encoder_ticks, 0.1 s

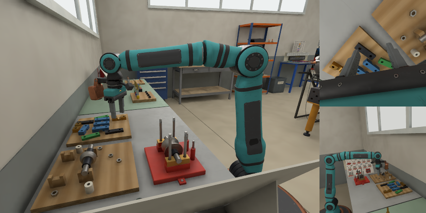R joints 16 4 90 0 85 17, 681 -176 1001, 0 0 -100, 54 84 0, 59. Base. Camera 667 551 1282, -23 -91 -34, -97 25 -1
2229,2099,3076,2049,3016,2237,59,0,0,2048

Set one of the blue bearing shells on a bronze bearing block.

2259,2156,3038,2048,2993,2058,59,0,0,2048
